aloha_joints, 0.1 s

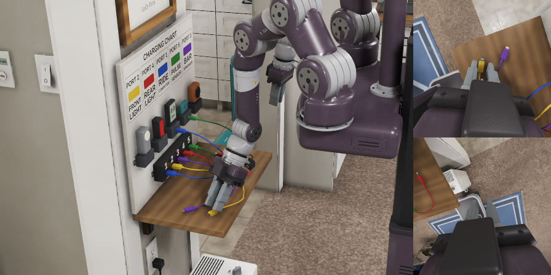R joints 34 4 74 89 60 6 -83, 348 -347 130, 18 -2 -98, -18 -98 -1, 22. L joints -30 36 75 67 90 -33 -1, 380 153 30, 28 46 -84, 85 -52 0, 24. Torso joints 908. Base. Camera -161 1501 983, 34 -82 -46, -93 -36 -4
[-0.530, 0.626, 1.313, 1.171, 1.575, -0.580, -0.024, 0.25, 0.596, 0.074, 1.287, 1.550, 1.041, 0.104, -1.449, 0.23, 0.908, 0.000, 0.000, 0.000]

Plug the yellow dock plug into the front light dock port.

[-0.529, 0.644, 1.333, 1.141, 1.544, -0.578, 0.002, 0.25, 0.596, 0.072, 1.289, 1.549, 1.041, 0.104, -1.449, 0.23, 0.908, 0.000, 0.000, 0.000]
